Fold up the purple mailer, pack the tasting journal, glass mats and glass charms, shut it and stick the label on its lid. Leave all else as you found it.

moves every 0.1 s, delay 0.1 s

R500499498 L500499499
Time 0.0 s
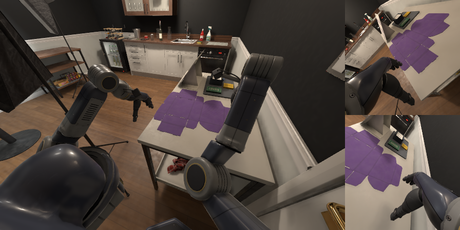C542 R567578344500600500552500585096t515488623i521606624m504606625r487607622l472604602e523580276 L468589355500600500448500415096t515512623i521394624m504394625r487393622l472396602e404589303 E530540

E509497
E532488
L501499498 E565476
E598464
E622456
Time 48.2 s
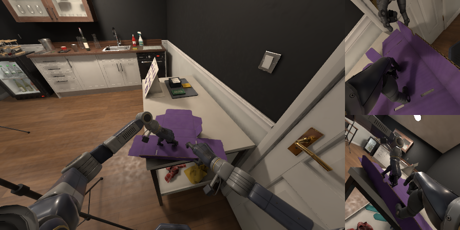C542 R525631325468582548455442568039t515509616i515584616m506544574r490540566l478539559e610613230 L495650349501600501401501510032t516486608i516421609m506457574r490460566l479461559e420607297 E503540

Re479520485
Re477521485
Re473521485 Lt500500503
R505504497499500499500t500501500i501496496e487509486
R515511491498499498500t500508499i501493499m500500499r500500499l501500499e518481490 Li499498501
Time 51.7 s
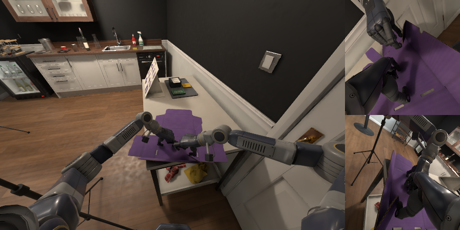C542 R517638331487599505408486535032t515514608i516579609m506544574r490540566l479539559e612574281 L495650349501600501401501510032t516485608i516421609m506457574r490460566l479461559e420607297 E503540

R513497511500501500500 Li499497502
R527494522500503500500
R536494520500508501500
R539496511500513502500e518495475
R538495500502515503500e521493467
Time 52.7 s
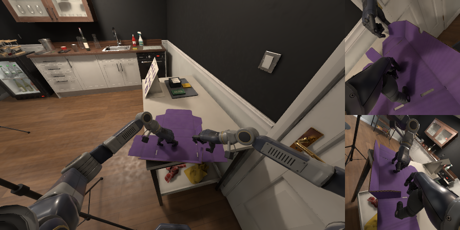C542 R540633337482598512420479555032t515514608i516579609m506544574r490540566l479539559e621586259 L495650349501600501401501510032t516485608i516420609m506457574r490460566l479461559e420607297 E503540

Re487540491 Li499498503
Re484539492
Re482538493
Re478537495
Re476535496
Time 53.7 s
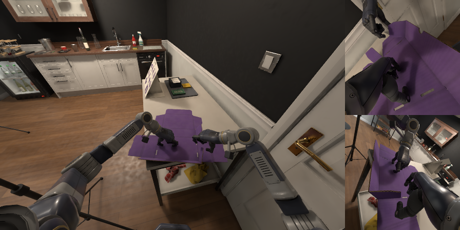C542 R540633336482598512420479555032t515514608i516579609m506544574r490540566l479539559e596623254 L495650349502600501401501510032t516485608i515421609m506457574r490460566l479461559e420607297 E503540

Re471518501
R500499500500501500500t500498503i500502504e472516502
R507486497501504501500t499495507i499505507e480511501
R515470493503507502500e494504499
R523475488505509505500t500497504i500502503e494507484
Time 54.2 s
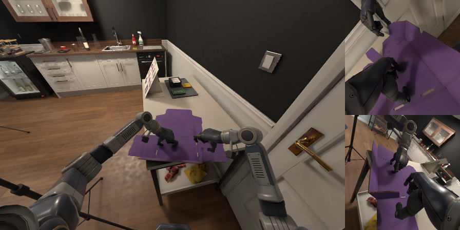C542 R545625334481597517424475560039t515510614i515584616m506544574r490540566l479539559e585630255 L495649349502600501401502510032t516485608i515421609m506457574r490460566l479461559e420607297 E503540

R528493485507510508500
R530506483509511510500
R531511481510511510500 Lt499500502
R531513481510510509500
R530514482510510509500
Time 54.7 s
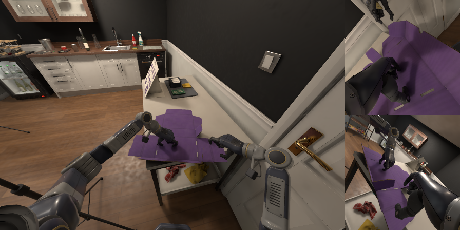C542 R559628326470588536442453567040t515509615i515584616m506544574r490540566l479539559e566639236 L495650349502600501401502510032t515485608i515421609m506457574r490460566l479461559e420607297 E503540

R524519487508508508500
R517525493505506505500 Li499497502
R509531500502503502500 L499513498
R503534504
R500530509
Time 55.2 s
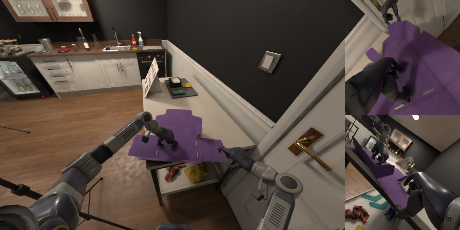C542 R567642323467582547453442567040t515509615i515584616m506544574r490540566l479539559e550640231 L495650349502600501401502510032t515485608i515420609m506457574r490460566l479461559e420607297 E503540

R500522514
R500513518500500500500
R499505521 Lt499501502
R498488515 Li500497502
R498470506
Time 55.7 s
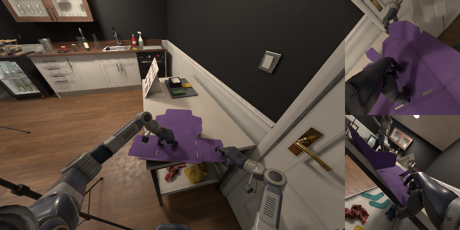C542 R567644332467582547453443567041t516508615i515584616m506544574r490540566l479539559e557640233 L495650349501600501401501510032t516485607i515420609m506457574r490460566l479461559e420607297 E503540

R495461502
R492461504t499501500
R487463506 Li500498503
R482465507t498502500e520497507
R476469508
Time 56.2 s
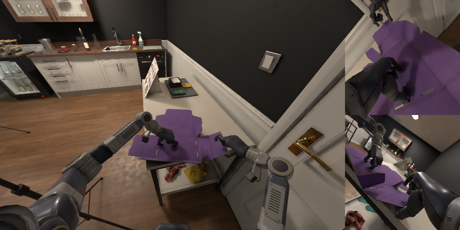C542 R560624335467582547453443567040t515509616i515584616m506544574r490540566l479539559e565639236 L495650349501600501401501510032t515485607i516420609m506457574r490460566l479461559e420607297 E503540

R472472508t499502500 Lt500502503
R467476506
R465480505 Lt499502503
R463485505
R461491505t501501500
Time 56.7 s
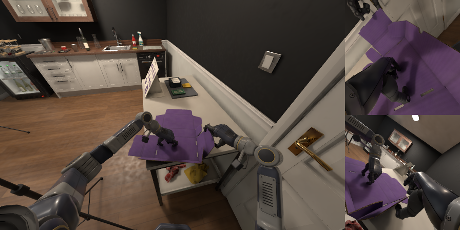C542 R543613338467582547453443567039t514509616i515584616m506544574r490540566l479539559e571637241 L495650349501600501401501510032t516485608i516421609m506457574r490460566l479461559e420607297 E503540

R460497504
R460501503
R460507502
R462511502 Lt499501502
R475509501t502501499
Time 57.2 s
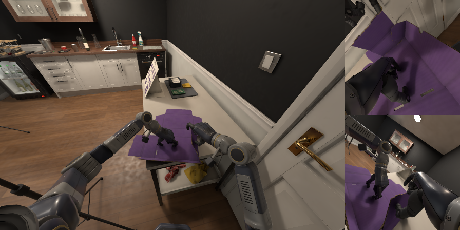C542 R521615340467582547453443567039t513510615i515584616m506544574r490540566l479539559e568638243 L495650349501600501401501510032t516485608i516421609m506457574r490460566l479461559e420607297 E503540

R490504501
hold
Rt503500500
hold
Rt502499501
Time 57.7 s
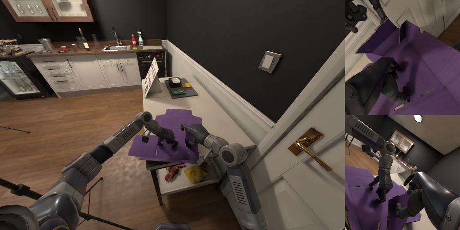C542 R520616340467582547453443567038t515510615i515584616m506544574r490540566l479539559e567638243 L495650349502600501401501510032t516485608i516421609m506457574r490460566l479461559e420607297 E503540

R501500500
R514496499
R532490498
R542490497t501499500
R545495496t500499500e510498496
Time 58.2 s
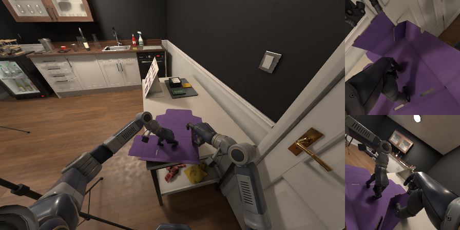C542 R531613339467582547453442567039t516510615i515584616m506544574r490540566l479539559e569638243 L495650349502600501401501510032t516485608i515420609m506457574r490460566l479461559e420607297 E503540

R544502494 Lt499502502
R543509493
R540515491t499500500
R537519489 L499512498
R523514478499499499500 L498497497499500501500
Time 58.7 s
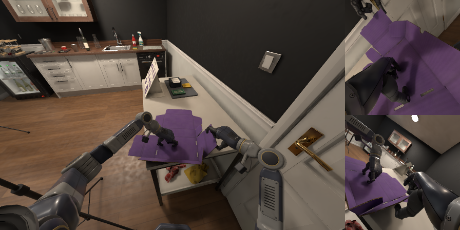C542 R555619333467582547453442567040t515509615i515584616m506544574r490540566l479539559e567639237 L495650349501600501401501510032t515485608i515420609m506457574r490460566l479461559e420607297 E503540

R505504465498498499500 L497479496
R482492473495495496500 L496464495500497500500t500500501
R462482490491490492500t500502498i500497496 L493461493501495498500t501499499i500502498
R458484505490487490500t500505496i500497499 L489470491501492496500e483498491
R464493513491486491500t501511499i501490499m500500498r500500499l500500499 L486480489500489494500i500502498e480505482
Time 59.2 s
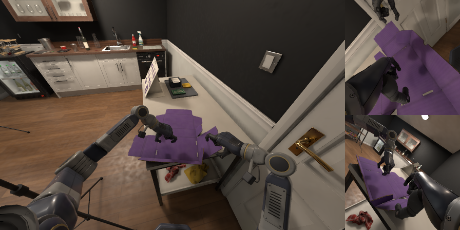C542 R543614325470589534439455565036t515511613i515582614m506544574r490540566l479539559e573637241 L492634346504600501400504503033t516486609i515420610m506457574r490460566l479461559e415604295 E503540

R469500518492486492500t500503495i500498495m500500501r500500501l500500501 L484485487500487493500
R472504519493485492500t500505500i500494498m500500499r500500499l500500499e531474545 L483485486501486493500
R474506519494484491500t499495499i499504498m500500501r500500501l500500501 L483485486501486493500
R476507520495485491500t500499500i500499499 L484485486501486493500
R479512519496485492500t501508498i501492497m500500498r500501498l501500498 L484487486501486494500
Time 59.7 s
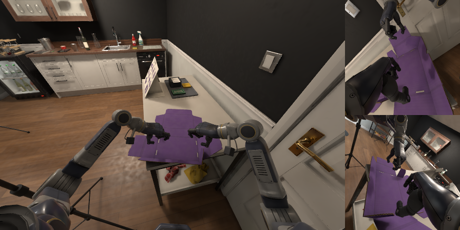C542 R528618336480597512415477547030t515515611i516577610m506544574r490540566l478539560e589623265 L483625338517598506405518474032t516486608i516421609m506457574r490460566l479461559e405612279 E503540

R483516517496484492500t500500499i500501500m500500501r500501500l501500500 L483488485501486494500
R488520515497484492500t500504498i500498499m500500499r500500498l500500499 L479494481502487493500
R491523515498484492500t500494498i499507499m500500501r500500501l500500501 L475501477502487494500
R492525514498484491500m500500501 L471508473502488495500e511527443
R492526513498484491500 L469513471503488495500e523528438
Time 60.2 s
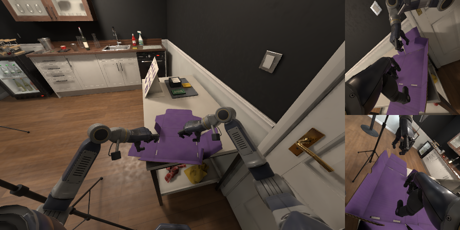C542 R522630344495600501402495519031t515515608i516579609m506544574r490541565l479539559e587613281 L469625327526595515417530453032t516486608i516421609m506457574r490460566l479461559e406625254 E503540

R493532510499487494500i500501500 L472520475503490495500e538528442
R494539506500492496500 L478527482502492496500e557527456
R497536503 L489529490501495498500e567523476
R499527500 L498528496501497499500e570517495
R500521499500500500500 L505526501e572510508
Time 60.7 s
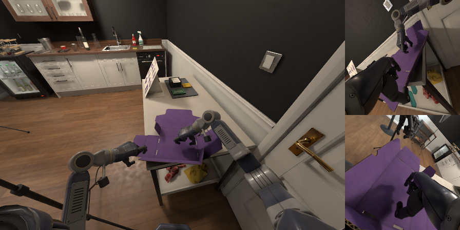C542 R520646347500600500400500509032t516514608i516579609m506544574r490541566l479539559e582613283 L462638322530593523426538445032t516486608i516421609m506457574r490460566l479461559e438639234 E503540

R500518499 L518519505500500500500e554504511
R500514500 L528512507e526500503
R500512499 L518505505
hold
hold
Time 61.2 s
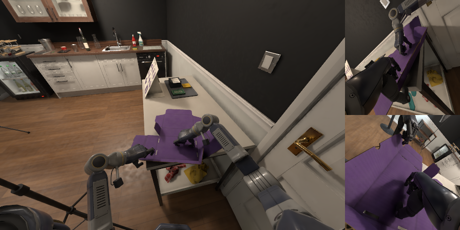C542 R520650348500600501400500509032t516515607i516580608m506544574r490541566l479539559e581614284 L470643325530593523426538445032t516486608i516421609m506457574r490460566l479461559e454639238 E503540

hold
Ri499500502
Rt499500502
L499500502
L499501502
Ri499500503
